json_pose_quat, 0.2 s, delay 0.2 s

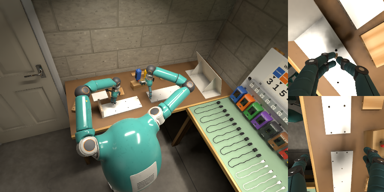R 374 -362 170, 1 -1 -100, 99 -14 1, 126, tips 0 -78 143, 12 77 145, -12 77 145. L 452 -101 67, -1 7 -100, 71 -71 -5, 0, tips 0 9 146, 12 -9 148, -12 -6 146. Base. Camera -363 253 1234, 50 -40 -77, -50 -85 12
{"right": {"position": [0.374, -0.362, 0.170], "rotation": [0.005, 0.754, 0.657, 0.001], "gripper": 0.126, "thumb": [0.000, -0.078, 0.143], "index": [0.012, 0.077, 0.145], "middle": [-0.012, 0.077, 0.145]}, "left": {"position": [0.452, -0.101, 0.067], "rotation": [0.033, -0.923, -0.383, -0.010], "gripper": 0.000, "thumb": [0.000, 0.009, 0.146], "index": [0.012, -0.009, 0.148], "middle": [-0.012, -0.006, 0.146]}, "base": [0.000, 0.000, 0.000]}

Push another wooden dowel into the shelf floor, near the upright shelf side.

{"right": {"thumb": [0.000, -0.078, 0.144], "index": [0.012, 0.076, 0.145], "middle": [-0.012, 0.078, 0.144]}, "left": {"position": [0.456, -0.096, 0.053], "rotation": [0.049, -0.922, -0.382, -0.020], "thumb": [0.000, 0.006, 0.145], "index": [0.012, -0.005, 0.146], "middle": [-0.012, -0.007, 0.146]}}
